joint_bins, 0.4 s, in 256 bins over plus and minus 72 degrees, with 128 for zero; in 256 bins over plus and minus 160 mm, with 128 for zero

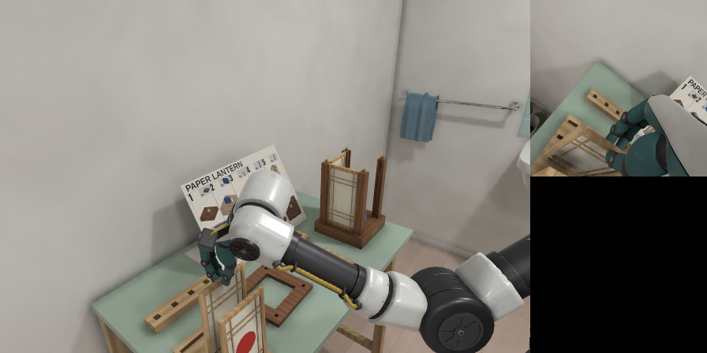R joints 46 -13 74 -30 -88 28, 633 -180 260, 0 0 -100, 87 -49 0, 4, tips 15 36 124, 24 55 125, 6 55 125, -10 41 57, -22 41 52. Torso joints 420. Base. Camera 430 318 714, 20 -88 -43, -98 -20 -4

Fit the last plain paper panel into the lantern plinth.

144 134 130 134 111 121 0 128 127 128 128 129 129 128 128 128 128 129 128 128 128 128 128 128 128 128
